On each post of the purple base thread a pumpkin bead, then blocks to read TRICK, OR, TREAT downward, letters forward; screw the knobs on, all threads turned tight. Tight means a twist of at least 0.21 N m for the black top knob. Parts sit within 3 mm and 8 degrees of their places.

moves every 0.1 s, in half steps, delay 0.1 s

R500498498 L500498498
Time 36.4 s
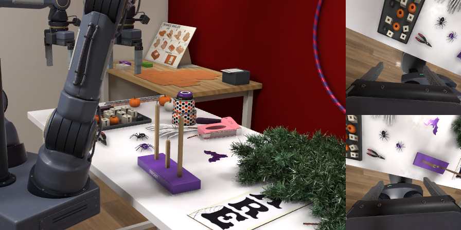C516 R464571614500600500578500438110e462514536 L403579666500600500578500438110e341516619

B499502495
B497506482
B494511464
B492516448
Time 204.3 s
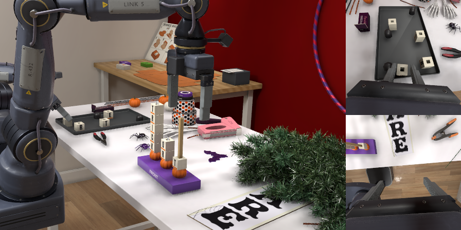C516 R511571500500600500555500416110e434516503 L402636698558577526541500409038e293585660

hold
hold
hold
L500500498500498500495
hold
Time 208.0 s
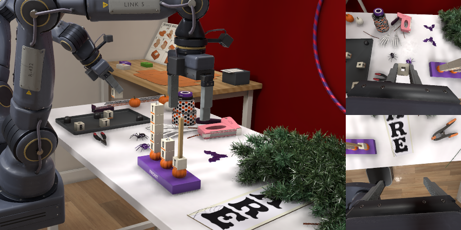C516 R512571500500600500555500416110e433516503 L459591640557577530546500411029e357526659

L573460419e622520503
L573458417502498500500e621518485
L573460417e616516467
L573466413e609516455
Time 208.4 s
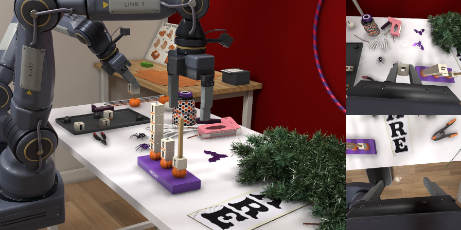C516 R512571499500600500555500416110e433516503 L475584624556577531547500412029e381529659

L569472410500500498500e603516446
L562482406e596516436
L558492402e588518429
L556498398e583520421
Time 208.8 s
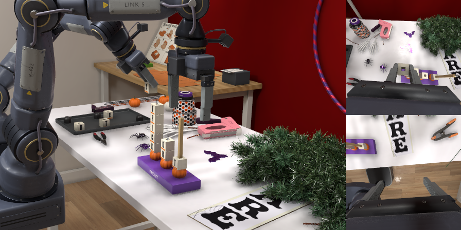C516 R512571499500600500555500416110e433516503 L491579602556577531548500412029e408534644

L552502399e575524415
L550502401e567526410
L552504399e560530402
L548502405e550530403
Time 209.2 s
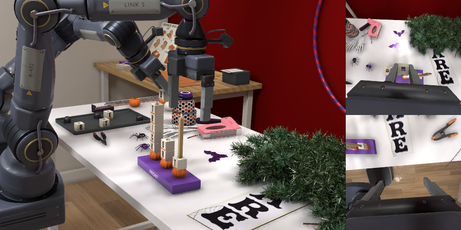C516 R512571499500600500555500416110e433516503 L502580581556577531548501412029e422539626

L545502411e540532405
L536500430
L525500450
L512498473
